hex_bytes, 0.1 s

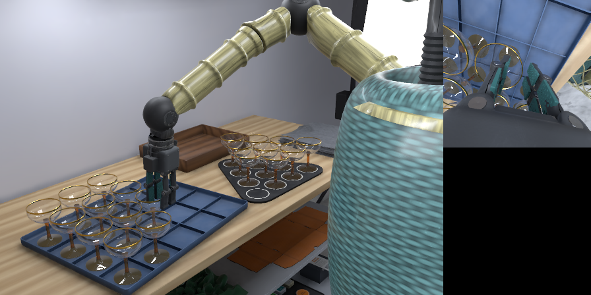R -175 521 1081, -8 99 6, 81 10 -57, 36. Camera 631, -1 34 94, 100 3 0

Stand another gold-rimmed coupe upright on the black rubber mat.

800800800800800800FFF
